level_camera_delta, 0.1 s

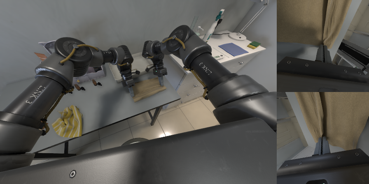R 175 537 442, 24 82 -52, -34 57 74, 2. L -41 536 346, 23 82 -52, 34 -57 -75, 2. Base. Head -11 55. Camera 562, 0 82 57, 100 0 0

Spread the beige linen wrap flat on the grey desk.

R500502500500500500499 L500502500500500500498 B500500500
